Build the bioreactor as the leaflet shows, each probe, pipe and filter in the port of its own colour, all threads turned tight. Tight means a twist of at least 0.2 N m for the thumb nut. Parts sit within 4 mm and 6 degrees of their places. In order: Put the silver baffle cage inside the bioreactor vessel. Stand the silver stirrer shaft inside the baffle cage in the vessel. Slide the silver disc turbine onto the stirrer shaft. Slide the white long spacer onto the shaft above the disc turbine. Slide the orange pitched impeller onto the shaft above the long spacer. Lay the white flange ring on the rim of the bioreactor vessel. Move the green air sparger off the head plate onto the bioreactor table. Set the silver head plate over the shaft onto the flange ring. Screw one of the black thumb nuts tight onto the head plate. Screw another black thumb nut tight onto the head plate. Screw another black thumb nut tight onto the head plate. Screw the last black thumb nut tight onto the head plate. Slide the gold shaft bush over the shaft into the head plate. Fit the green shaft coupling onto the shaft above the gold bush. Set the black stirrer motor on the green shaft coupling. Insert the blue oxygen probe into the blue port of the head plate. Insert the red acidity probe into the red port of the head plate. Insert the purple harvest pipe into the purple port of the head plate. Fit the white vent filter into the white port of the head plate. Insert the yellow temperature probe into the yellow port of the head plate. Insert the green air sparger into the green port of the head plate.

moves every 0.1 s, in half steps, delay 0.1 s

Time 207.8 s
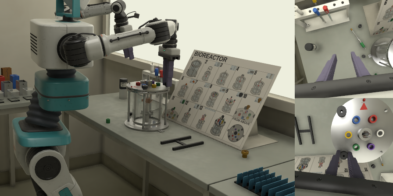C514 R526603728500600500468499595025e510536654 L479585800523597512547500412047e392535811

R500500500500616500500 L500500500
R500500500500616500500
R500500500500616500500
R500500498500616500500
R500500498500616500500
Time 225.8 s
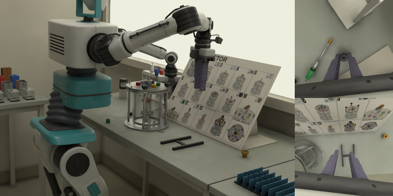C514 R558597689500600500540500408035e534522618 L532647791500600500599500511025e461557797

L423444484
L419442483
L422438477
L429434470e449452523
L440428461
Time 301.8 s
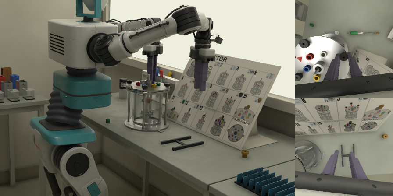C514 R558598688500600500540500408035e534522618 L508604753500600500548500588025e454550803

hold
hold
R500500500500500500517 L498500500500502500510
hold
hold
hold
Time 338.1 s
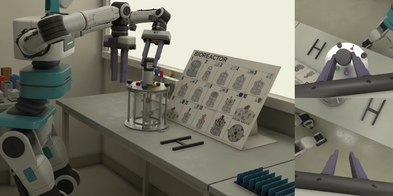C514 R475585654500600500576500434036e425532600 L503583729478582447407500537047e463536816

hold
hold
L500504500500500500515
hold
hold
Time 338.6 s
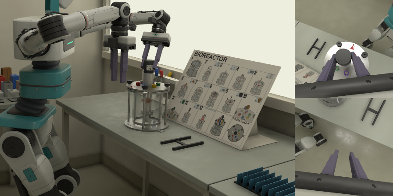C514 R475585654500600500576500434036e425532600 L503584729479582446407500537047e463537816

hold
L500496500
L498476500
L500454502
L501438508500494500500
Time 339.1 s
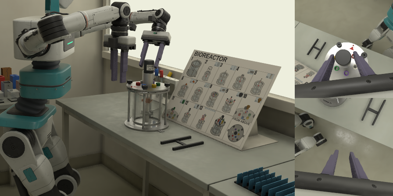C514 R475585654500600500576500434036e425532600 L503581729479582447407500537062e463537816

L500434520502486500500e482464514
L503448551504466500500e462464550
L505468581506446501500e441474584
L509486600508436501500e430484591
L513502604508434503500e429492581
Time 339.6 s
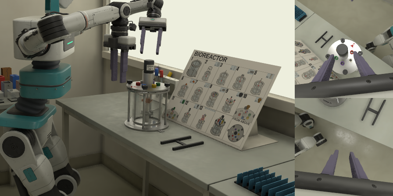C514 R475585654500600500576500434036e425532600 L504568743496584445400499506062e454529827

L515518602508434505500
L517528600510434505500
L517532602510434505500
L517532602507434507500
L517532602507436507500e456508531
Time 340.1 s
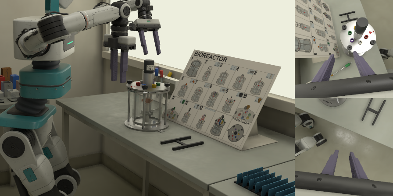C514 R475585654500600500576500434036e425532600 L508574772525588459416498445062e437530845

L515534604507436507500e461506526
L515532604505434507500e465510522
R500500500 L513532604505434509500e474512517
L511532604503434508500e481510512
L511532604503434508500
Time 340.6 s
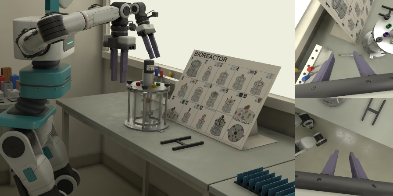C514 R475585654500600500576500434036e425532600 L513583801537591483465497406062e426533852

L511532604501436508500
L509532604501436508500
L507532603501434508500
L507532601499434508500e506498497
L507532601499434508500
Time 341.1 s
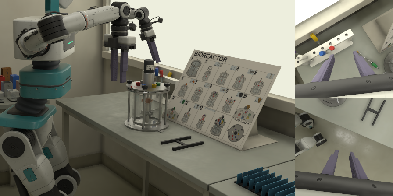C514 R475585654500600500576500434036e425532600 L515592829533594506527497404062e424536854

L506528597499438508500
L503526581499448508500
L504520559500462504500
L503510530502480502500
L501502510502494500500
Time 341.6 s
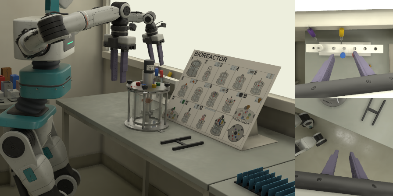C514 R475585654500600500576500434036e425532600 L516599851520596518569499428062e428536852

hold
hold
L500500498
hold
L500500498
L500500498
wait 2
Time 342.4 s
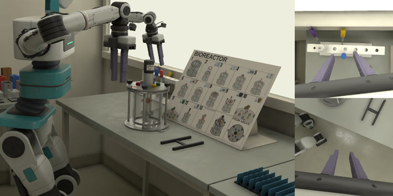C514 R475585654500600500576500434036e425532600 L516599851520596518569499428062e429536852

L500500498500500500472
hold
hold
hold
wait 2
L500510502
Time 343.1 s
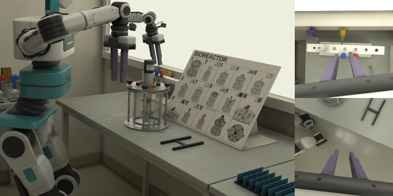C514 R475585654500600500576500434036e425532600 L517599851520596518569499428034e429536852

L500528504
L500542504
L500546502
L500546502498500500500
L498544500
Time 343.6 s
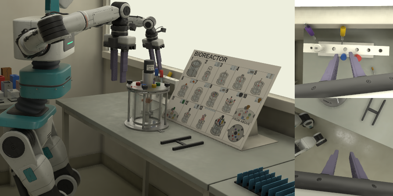C514 R475585654500600500576500434036e425532600 L517607851520596518570499428034e429539853

L498532500
L500514500
hold
hold
hold
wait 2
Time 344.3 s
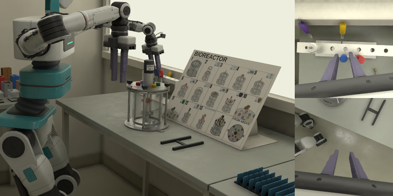C514 R475585654500600500576500434036e425532600 L516614852520596518569498428034e429541853

L500498500
hold
hold
hold
L500500500500500500466
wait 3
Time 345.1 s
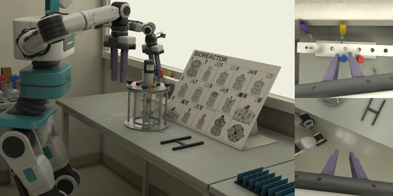C514 R475585654500600500576500434036e425532600 L516614852520596518569498428021e429541853

hold
hold
L494492495
L481478488
L468458476500498500500
L458440463
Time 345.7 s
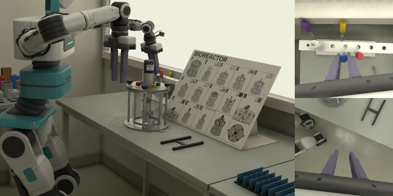C514 R475585654500600500576500434036e425532600 L513610850520596518570498428020e427541854

L451428452500498502500
L447424448500496502500
L447424446500496502500
L447424446498496504500
L447422446498496504500
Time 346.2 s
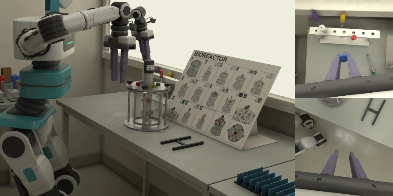C514 R475585654500600500576500434036e425532600 L500591836520596518572499430020e420539857

L446422444500496502500e497470494
L446424442500496502500e499464490
L448426438498496502500e505462487
L453432431498494502500e512458481
L458442419e519450474
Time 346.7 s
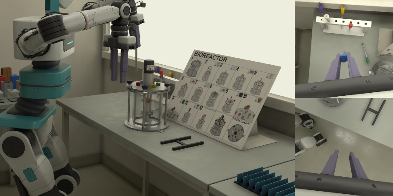C514 R475585654500600500576500434036e425532600 L485570821518597518575499433020e419531855

L466454408500496502500e526446465
L473466400498496504500e533444457
L481478395498496502500e538446450
L488490392498496502500e540448444
L492498390498496502500e543452436
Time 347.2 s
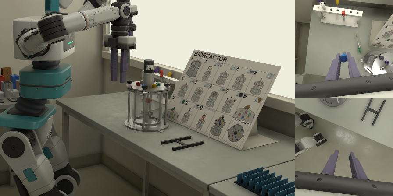C514 R475585654500600500576500434036e425532600 L477560795516597519577500437020e427517844

L494500391498496502500e544454430
L494500391498496502500e540458426
L494500391496496500500e537462421
L494500391496496500500e535466417
L494500391e532470411
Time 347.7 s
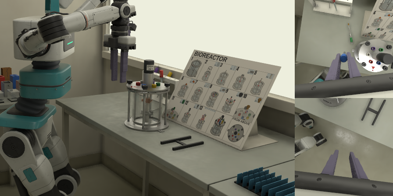C514 R475585654500600500576500434036e425532600 L475560765514597519580500440020e438504824

L494500391498496502500e528476406
L494500391e522482404
L501500394498496500500e520488404
L515500397498496500500e521498402
L542500412498496500500e522510408
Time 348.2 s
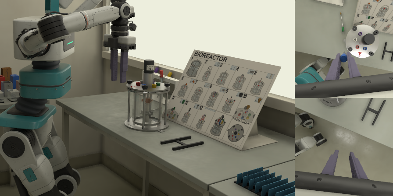C514 R475585654500600500576500434036e425532600 L475560735512597519582500443020e446498797

L574500434498496500500e523522420
L595500456496496500500e525530432
L603500475498496500500e525536438
L592504488e522534448
L567516495500498498500e516528465
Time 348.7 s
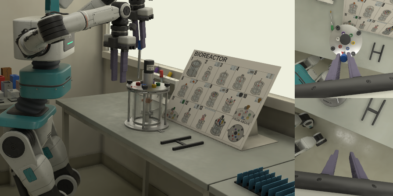C514 R475585654500600500576500434036e425532600 L496560720510598518585501447020e452504775

L538518498e510518485
L516508502e504508496
hold
L502498502
hold
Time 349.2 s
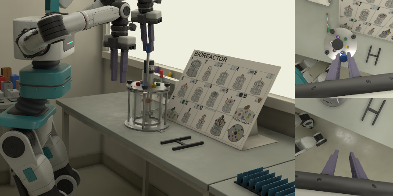C514 R475585654500600500576500434036e425532600 L503563719511598518585500447020e455509769

hold
hold
hold
L498500500
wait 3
L487506509
L474516513498500498500
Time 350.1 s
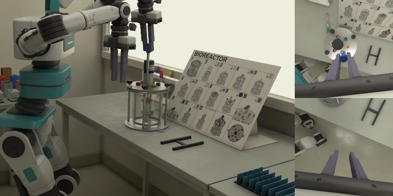C514 R475585654500600500576500434036e425532600 L503563720511598518585500447020e455509770

L481518510
L494518503
L500520498
L500518500
L500510500
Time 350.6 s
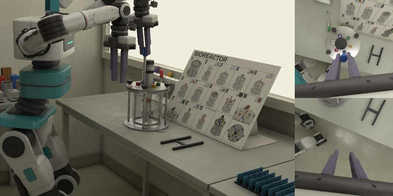C514 R475585654500600500576500434036e425532600 L500568721511598517585499447020e456508776

hold
L500500500
hold
L500502500
L500520500
L500542500
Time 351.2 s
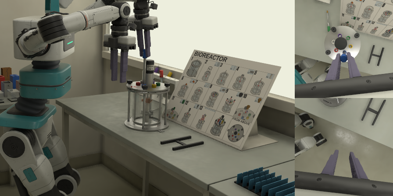C514 R475585654500600500576500434036e425532600 L499570721512598517585499447020e456509776

L500558500e512516505
L500568500e512518503
L500570500e514522502
L500570500e516524502
L500564500e516524502
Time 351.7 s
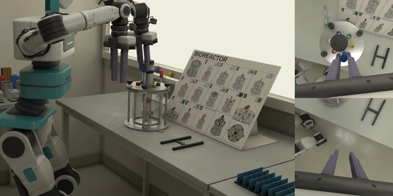C514 R475585654500600500576500434036e425533600 L500588721512598517585499447020e459513777

L500558500500500500500e512522499
L500544500
L500528500
L500514500
hold
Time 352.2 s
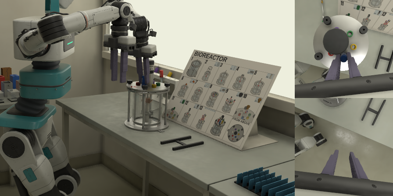C514 R475585654500600500576500434036e425533600 L500599721512598517585499447020e462519777

hold
L500506500500500500514
hold
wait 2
L500502500
hold
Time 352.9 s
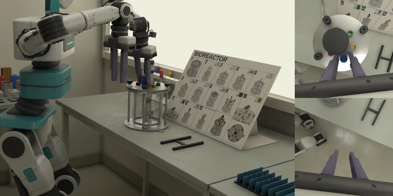C514 R475585654500600500576500434036e425533600 L500600721512598517585499447034e462519777

L500494500
L500474500
L496452502
L477440504500502500500
L455442507502504500500
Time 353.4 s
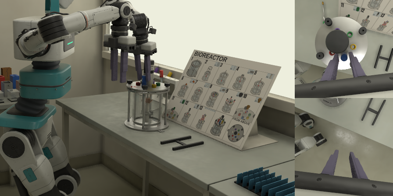C514 R475585654500600500576500434036e425533600 L499595722512598517585499447034e461517778

L428456512504506498500e472452521
L409470520506506497500e469450529
L407478538506508497500e469458543
L421482560506510499500e469466559
L457488584504510498500e474480578
